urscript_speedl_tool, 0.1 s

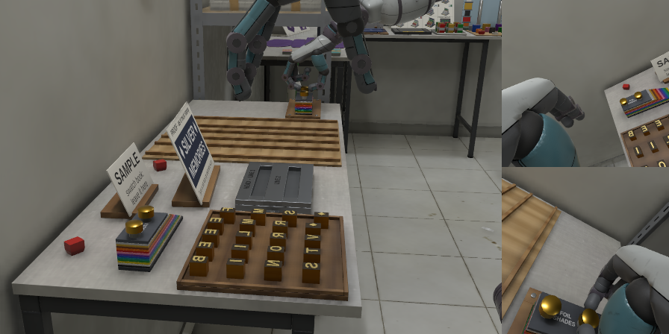R 156 348 1639, -1 100 -1, -95 -1 30, 9, tips 24 36 133, 26 76 136, 9 54 86. L 62 124 644, 0 100 0, 100 0 5, 119, tips 22 14 152, 30 -130 154, 6 -130 154. Base. Camera 415, 0 34 94, 100 0 0

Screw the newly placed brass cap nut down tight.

speedl(in_tool([-0.001, -0.009, -0.001, 0.02, -0.04, 1.41]), a=5) # right
rq_move(255) # right
set_thumb([0.000, 0.000, 0.000]) # right
set_index([0.000, 0.000, 0.000]) # right
set_middle([0.000, 0.000, 0.000]) # right
speedl(in_tool([0.000, 0.000, 0.000, 0.00, 0.00, 0.00]), a=5) # left
rq_move(0) # left
set_thumb([0.000, 0.000, 0.000]) # left
set_index([0.000, 0.000, 0.000]) # left
set_middle([0.000, 0.000, 0.000]) # left
set_base([0.000, 0.000, 0.00])
